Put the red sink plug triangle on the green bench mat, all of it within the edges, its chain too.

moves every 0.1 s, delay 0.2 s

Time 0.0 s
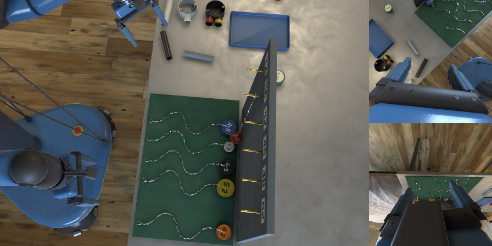C571 R446749295535593503485502599094e348715298 L478748404541586469417521448094e379716402

hold
R502498501499498499500
R507495504497494498460
R517488509491484497460
R528481515485474494460
R535476519481467493500
R539474520479464493461
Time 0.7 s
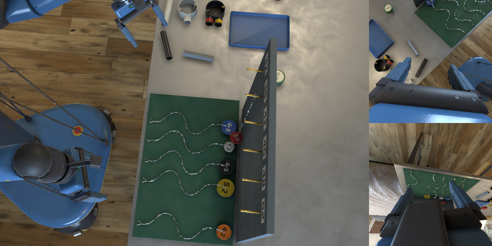C571 R453744299540592500463516591078e354716297 L478748404541586469417521448094e379716402

R540473521478463492500
R540474521477464492500
R540474521475465493500
R540474521474465493500
R540475520473465493500
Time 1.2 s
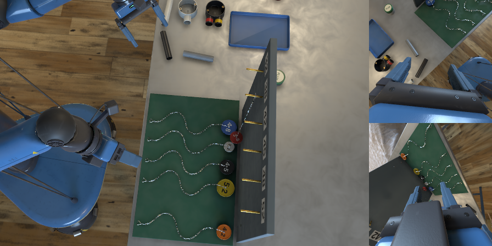C571 R475729311554584493422553533039e373716299 L478748404541586469417521448094e379716402

R540476520473466494500
R540476520472468494500
R540476520471468493500
R541477520470469493500
R541477519469470493500
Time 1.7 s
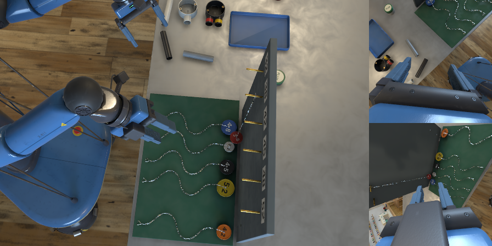C571 R495717321567573491430559460039e388714304 L478748404541586469417521448094e379716402

R541477519468471493500
R541477519468473493500
R537480517470476494500
R531483514475480495500
R521488509482487496500
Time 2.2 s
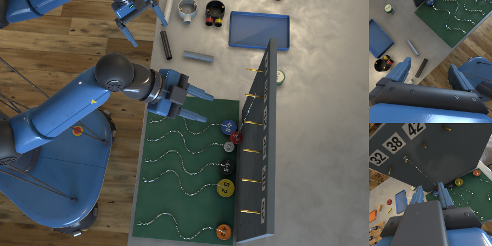C571 R520704332581558492478517404039e405706312 L478748404541586469417521448094e379716402

R511494504490493497500
R504498502
hold
R500499500500500500500
hold
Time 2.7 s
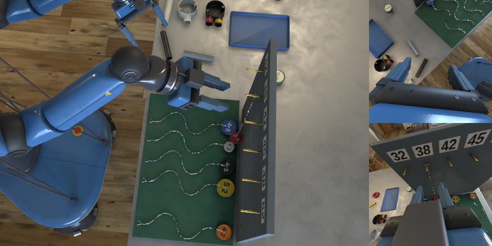C571 R526701335584553493491500400039e409704313 L478748404541586469417521448094e379716402

R500500500500500500488
R501499500
R503497499
R509495499
R517493499
R522493499
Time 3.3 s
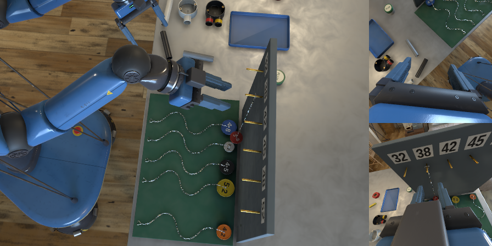C571 R528700335584553493491500400027e411703314 L478748404541586469417521448094e379716402

R525495498
R523496498
R519497499
R512499499
R506499499
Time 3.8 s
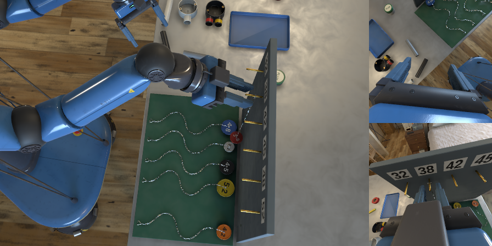C571 R541697334584553492491500400027e421696315 L478748404541586469417521448094e379716402

R502499500
hold
hold
R500500500501500500473
hold
hold
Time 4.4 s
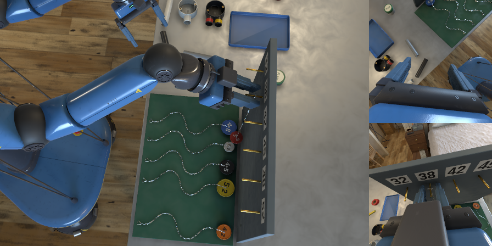C571 R543697334584553493491500400027e422695315 L478748404541586469417521448094e379716402

hold
hold
hold
hold
hold
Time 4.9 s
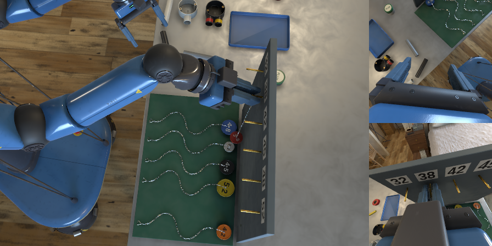C571 R543697334584553493491501400013e422695315 L478748404541586469417521448094e379716402

hold
R498499500
R495498500
R490498501
R486497501
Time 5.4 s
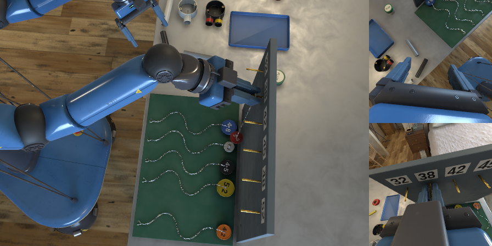C571 R542697334584553493491501400013e422695315 L478748404541586469417521448094e379716402

R482496501
R479496502
R479496502
R481496502
R488497501
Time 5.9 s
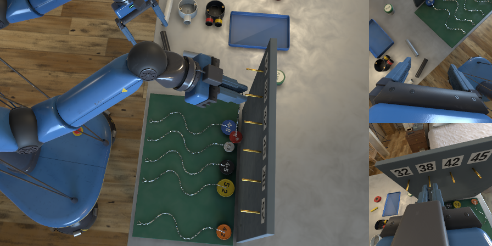C571 R533695335584553493491501400013e415700315 L478748404541586469417521448094e379716402

R494499500
hold
R499500500
hold
hold
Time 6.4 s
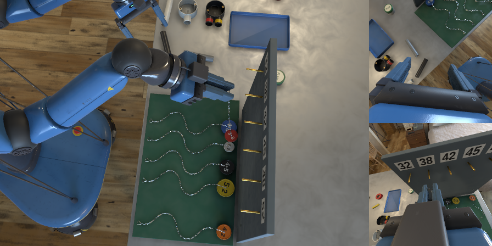C571 R528694335584553493491501400013e413702315 L478748404541586469417521448094e379716402

hold
hold
hold
hold
hold
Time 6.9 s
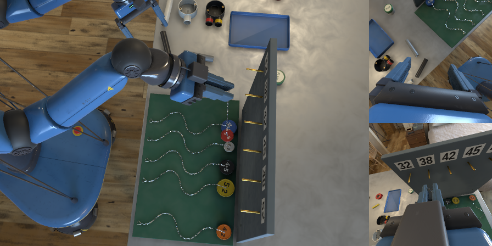C571 R528694335584553493491501400013e413702315 L478748404541586469417521448094e379716402

hold
hold
hold
hold
hold
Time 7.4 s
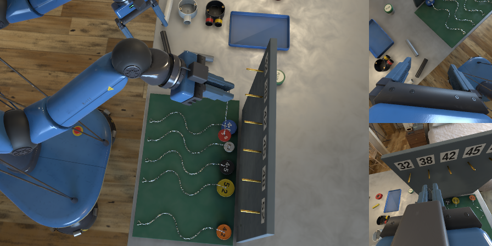C571 R528694335584553493491501400013e413702315 L478748404541586469417521448094e379716402

hold
hold
hold
hold
hold
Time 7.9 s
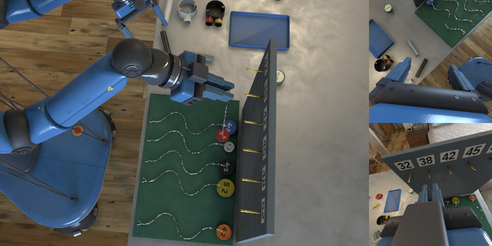C571 R528694335584553493491501400013e413702315 L478748404541586469417521448094e379716402

hold
hold
hold
hold
hold
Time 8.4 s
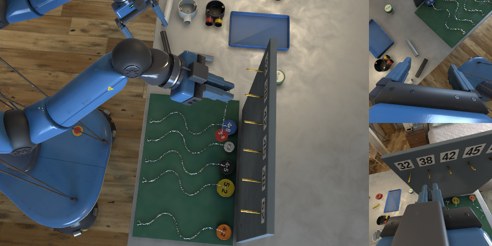C571 R528694335584553493491501400013e413702315 L478748404541586469417521448094e379716402

hold
hold
hold
hold
hold
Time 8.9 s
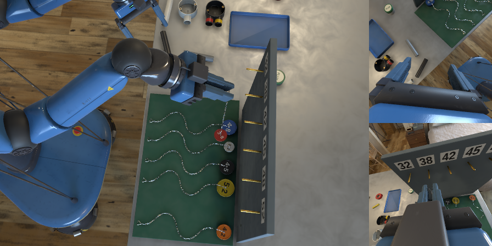C571 R528694335584553493491501400013e413702315 L478748404541586469417521448094e379716402

hold
hold
hold
R500486496
R499473491
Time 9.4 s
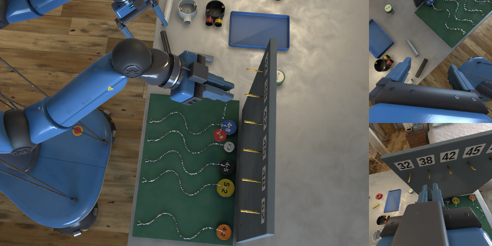C571 R528694335584553493491501400013e413702315 L478748404541586469417521448094e379716402

R498471484
R498476476
R498481468
R497485462499500501500
R496491458
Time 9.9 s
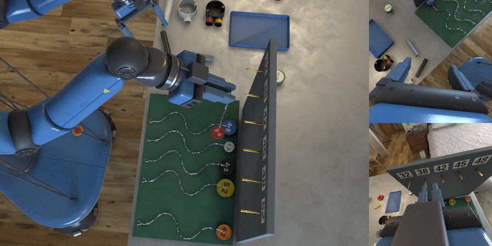C571 R527682326584553493491501400013e417700311 L478748404541585469417521448094e379716402

R496495457500501501500
R497501458
R497506458
R496512458
R496517460500501501500
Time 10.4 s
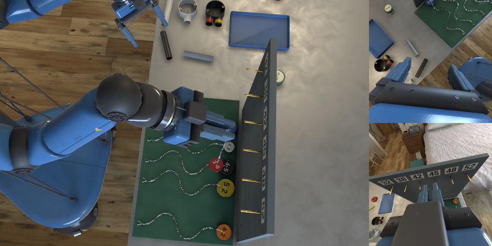C571 R525680303583555492491500400013e416701301 L478748404541586469417521448094e379716402

R497523466
R498527473
R498533482
R498536490
R496534496
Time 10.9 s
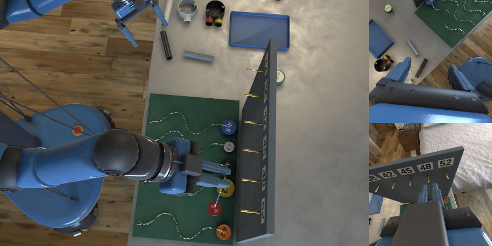C571 R524692285583555492490500400013e409706294 L478748404541586469417521448094e379716402

R492531498500500501500
R485532498
R479535496500500501500
R475537495500500501500
R473537495500500501500
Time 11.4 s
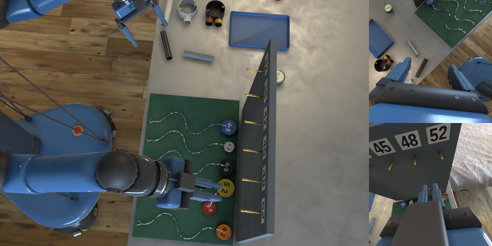C571 R520709283582556492490500400013e400710294 L478748404541586469417521448094e379716402

R473537495500501501500
R474537496500501501500
R477538502500500502500
R481538510
R485537518500500501500
